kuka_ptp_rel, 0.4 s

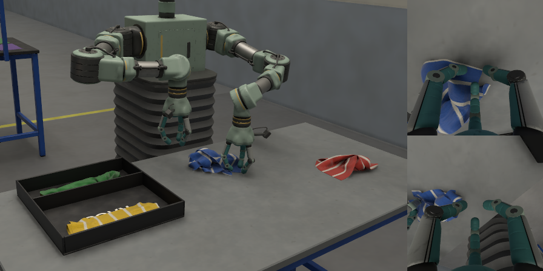R joints 88 44 -95 127 -128 104 40, 391 -180 100, 0 0 -100, -98 -19 0, 34, tips 0 -25 147, 22 12 147, -22 12 146. L joints 80 7 -96 77 -127 97 47, 523 -18 16, 0 0 -100, 99 10 0, 34, tips 0 25 147, 22 -13 147, -22 -13 147. Torso joints 395. Base. Camera 1636 -984 655, -76 56 -34, 58 81 4

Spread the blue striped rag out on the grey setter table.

R: PTP_REL {A1 -0.01, A2 -0.03, A3 -0.01, A4 -0.15, A5 0.04, A6 -0.03, A7 -0.11}
R: GRIP(34.4)
L: PTP_REL {A1 -0.20, A2 -0.15, A3 -0.06, A4 -0.39, A5 -0.01, A6 -0.18, A7 -0.13}
L: GRIP(23.7)
L: SET_thumb({thumb_x 0.0, thumb_y -5.9, thumb_z 0.5})
L: SET_index({index_x -4.1, index_y 3.2, index_z 0.0})
L: SET_middle({middle_x 4.0, middle_y 2.4, middle_z 0.3})
